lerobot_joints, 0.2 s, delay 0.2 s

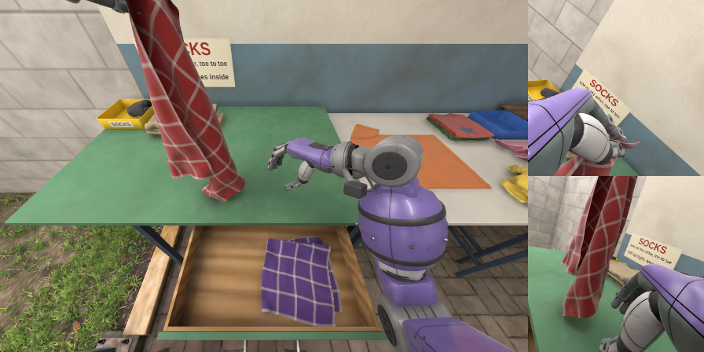R joints 45 13 -6 129 52 -86 -1, 458 -41 971, 10 45 -89, 72 58 38, 44, tips 15 18 125, 21 77 125, 4 77 126, -13 78 122. L joints 18 125 34 130 53 -42 163, 533 161 1281, 64 -69 -33, -74 -68 0, 0, tips 15 -43 124, 22 -52 126, 4 -47 126, -13 -47 122. Torso joints 407. Base. Head 0 48. Camera 174 0 1285, 67 0 -74, 0 -100 0
{"right_j1.pos": 45.5, "right_j2.pos": 13.4, "right_j3.pos": -6.2, "right_j4.pos": 129.3, "right_j5.pos": 52.3, "right_j6.pos": -86.3, "right_j7.pos": -0.9, "right_grip.pos": 46, "right_thumb_x.pos": 15.0, "right_thumb_y.pos": 17.6, "right_thumb_z.pos": 124.6, "right_index_x.pos": 20.9, "right_index_y.pos": 77.1, "right_index_z.pos": 125.5, "right_middle_x.pos": 3.8, "right_middle_y.pos": 77.0, "right_middle_z.pos": 125.6, "right_ring_x.pos": -12.9, "right_ring_y.pos": 77.9, "right_ring_z.pos": 122.0, "left_j1.pos": 17.7, "left_j2.pos": 125.4, "left_j3.pos": 33.5, "left_j4.pos": 129.7, "left_j5.pos": 53.5, "left_j6.pos": -41.7, "left_j7.pos": 162.6, "left_grip.pos": 0, "left_thumb_x.pos": 14.8, "left_thumb_y.pos": -43.0, "left_thumb_z.pos": 124.1, "left_index_x.pos": 22.4, "left_index_y.pos": -52.1, "left_index_z.pos": 126.2, "left_middle_x.pos": 3.8, "left_middle_y.pos": -46.9, "left_middle_z.pos": 126.2, "left_ring_x.pos": -12.8, "left_ring_y.pos": -46.8, "left_ring_z.pos": 122.0, "t1.pos": 406.6, "forward.pos": 0.0, "left.pos": 0.0, "turn_left.pos": 0.0, "pan.pos": 0.0, "tilt.pos": 48.0}

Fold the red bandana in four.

{"right_j1.pos": 41.7, "right_j2.pos": 12.9, "right_j3.pos": -11.7, "right_j4.pos": 132.3, "right_j5.pos": 44.0, "right_j6.pos": -76.4, "right_j7.pos": 15.8, "right_grip.pos": 47, "right_thumb_x.pos": 15.0, "right_thumb_y.pos": 17.5, "right_thumb_z.pos": 124.6, "right_index_x.pos": 20.9, "right_index_y.pos": 76.8, "right_index_z.pos": 125.5, "right_middle_x.pos": 3.8, "right_middle_y.pos": 76.9, "right_middle_z.pos": 125.6, "right_ring_x.pos": -12.9, "right_ring_y.pos": 77.5, "right_ring_z.pos": 122.0, "left_j1.pos": 17.7, "left_j2.pos": 125.3, "left_j3.pos": 33.5, "left_j4.pos": 129.8, "left_j5.pos": 53.4, "left_j6.pos": -41.7, "left_j7.pos": 162.6, "left_grip.pos": 0, "left_thumb_x.pos": 20.6, "left_thumb_y.pos": -80.5, "left_thumb_z.pos": 101.9, "left_index_x.pos": 18.0, "left_index_y.pos": -26.0, "left_index_z.pos": 112.7, "left_middle_x.pos": 5.7, "left_middle_y.pos": -34.8, "left_middle_z.pos": 118.3, "left_ring_x.pos": -12.0, "left_ring_y.pos": -47.6, "left_ring_z.pos": 121.9, "t1.pos": 406.5, "forward.pos": 0.0, "left.pos": 0.0, "turn_left.pos": 0.0, "pan.pos": 0.0, "tilt.pos": 47.8}
